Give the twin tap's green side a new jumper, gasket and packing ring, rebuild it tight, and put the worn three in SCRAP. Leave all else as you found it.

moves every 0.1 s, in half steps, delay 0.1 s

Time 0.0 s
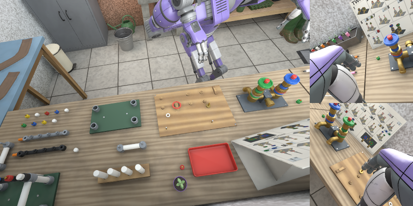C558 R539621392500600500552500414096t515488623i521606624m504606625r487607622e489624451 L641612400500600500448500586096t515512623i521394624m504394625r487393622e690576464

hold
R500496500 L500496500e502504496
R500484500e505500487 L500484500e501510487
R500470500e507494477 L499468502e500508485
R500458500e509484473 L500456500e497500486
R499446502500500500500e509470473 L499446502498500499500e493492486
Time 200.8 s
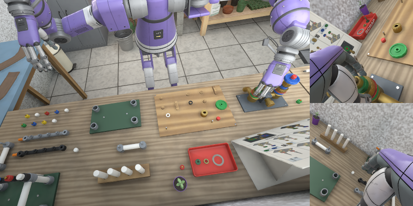C558 R396588361500600500514500401096t515488623i521606624m504606625r487607622e372600422 L605645350500600500553500585034t515477624i524428625m506427625r490457556e622581441

L503500499500558500500
L503500499500558500500t501472491
L501500498502560501500
L500500500502560501500
L500500500503558499500t498474491i498515496e487490441
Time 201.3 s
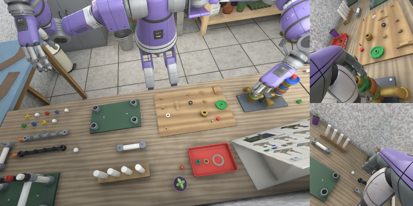C558 R396588361500600500514500401096t515488623i521606624m504606625r487607622e372600422 L606645350500600499585501553034t516476624i524428625m506427625r490457556e621579429

L500500500503556499500t497474492m500514496
L500500500503544499500t497475493
L500500500500530500500i498514497m501513496
L502500501500522500500t497476493
L502500501500520500500t496477493i498513497m501512496
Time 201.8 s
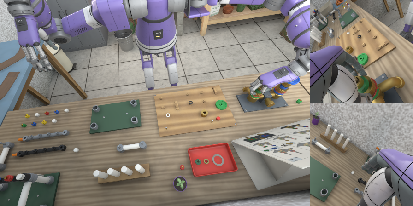C558 R396588361500600500514500401096t515488623i521606624m504606625r487607622e372600422 L606645349500600500600500510034t517477624i524428625m505427625r490457556e618578417

L502500501500520500500t495478493
L500500500500500500500
hold
Li499512497
L501500498
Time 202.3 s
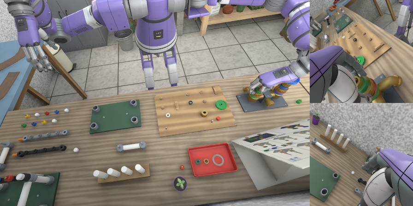C558 R396588361500600500514500401096t515488623i521606624m504606625r487607622e372600422 L606645350500600500600501503034t516477624i524428625m506427625r490457556e618579416

hold
Lt496480495i499511498m500511497
Lt498491498i499505499m500505499
L501500498501500498500t500501500i500499500m500499500
Lt500501500
L501498498t499502500i500499500m500499500
L500486500t499502500i500499500m500498500
L500468500t500504500i500497500m500497500
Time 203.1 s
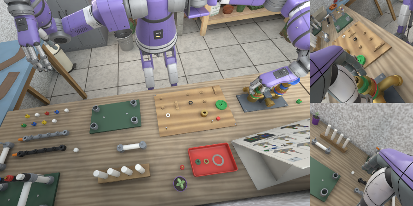C558 R396588361500600500514500401096t515488623i521606624m504606625r487607622e372600422 L606645350500600500600500503039t516479624i524426625m506425626r490457556e618579415

L500456500t500506500i499494500m500494500r500502504
L500454500i499496500m500497500r500503506
L500468500r500502508
L500486500
Lr500500504
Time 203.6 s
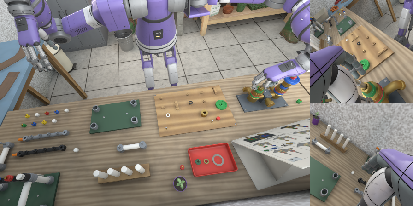C558 R396588361500600500514500401096t515488623i521606624m504606625r487607622e372600422 L606636350500600500600500503049t515485624i524421625m506420626r490460560e618576417

L500500500
hold
Lt500502500i500497500m500502499
Lt500508501i498490501m499516492
Lt500518501i495481501m499532474
Lt500522499i494480499m500529461
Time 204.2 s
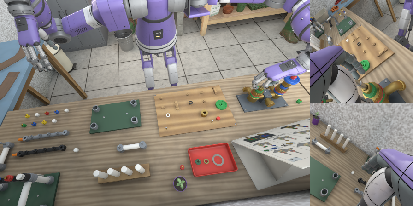C558 R396588361500600500514500401096t515488623i521606624m504606625r487607622e372600422 L606635350500600500600500503052t515488625i523417626m506426623r490460566e618576417

Lt500518498i494486497m502517461
Lm501506480
Lm500502493
Lm500500496
Lm500500496
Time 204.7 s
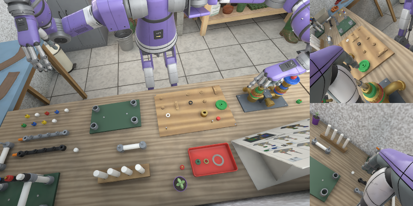C558 R396588361500600500514500401096t515488623i521606624m504606625r487607622e372600422 L606635350500600500600500503071t515512623i516395624m506457578r490460566e618576417

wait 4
Lm500500499
hold
L500492500t500491502i500503501
L500474500t500485502i500509502
L494452500499496502500t500485499i500511501m500500501
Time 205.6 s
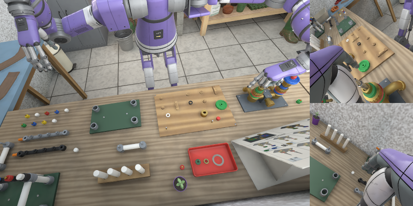C558 R396588361500600500514500401096t515488623i521606624m504606625r487607622e372600422 L606635350500600500600500503069t515510623i515395624m506456574r490460566e618576417

L476432496499490502500t500489494i500512498e504476517
L451434493500480500500t500490488i500510493
L427466489500470500500t501489484i500512485
L412506488502464501500t501489488i501511485
L407530486500460500500t501488494i501510490
